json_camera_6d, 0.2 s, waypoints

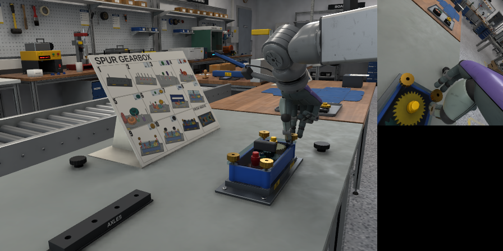R 247 20 742, 2 97 24, 64 -20 75, 31, tips 15 24 122, 24 69 123, 6 69 123, -8 30 69, -17 31 60. Base. Camera 1137, -2 -97 -25
{"arm": {"position": [0.247, 0.020, 0.742], "rotation": [-0.772, -0.136, 0.621, 0.635, -0.198, 0.747], "gripper": 0.031, "thumb": [0.015, 0.024, 0.122], "index": [0.024, 0.069, 0.123], "middle": [0.006, 0.069, 0.123], "ring": [-0.008, 0.030, 0.069], "little": [-0.017, 0.031, 0.060]}, "base": [0.000, 0.000, 0.000]}

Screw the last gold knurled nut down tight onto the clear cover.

{"arm": {"position": [0.246, 0.020, 0.741], "rotation": [-0.976, -0.041, 0.213, 0.217, -0.247, 0.944], "gripper": 0.029, "thumb": [0.015, 0.025, 0.122], "index": [0.024, 0.070, 0.123], "middle": [0.006, 0.070, 0.123], "ring": [-0.008, 0.031, 0.074], "little": [-0.017, 0.031, 0.066]}, "base": [0.000, 0.000, 0.000]}
